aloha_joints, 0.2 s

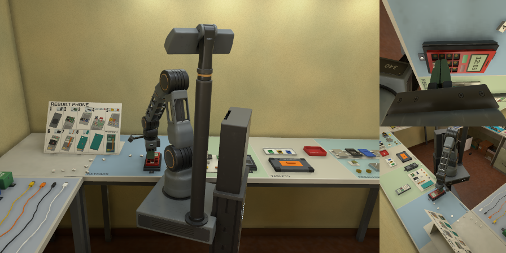R joints 41 6 137 0 36 -69, 286 -197 65, 1 -1 -100, 47 -88 1, 0. Torso joints 481. Base. Camera -260 1043 735, 25 -90 -35, -96 -28 4
[0.718, 0.106, 2.400, -0.002, 0.626, -1.208, 0.00, 0.481, 0.000, 0.000, 0.000]

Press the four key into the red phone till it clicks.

[0.728, 0.241, 2.206, -0.007, 0.691, -1.616, 0.32, 0.481, 0.000, 0.000, 0.000]
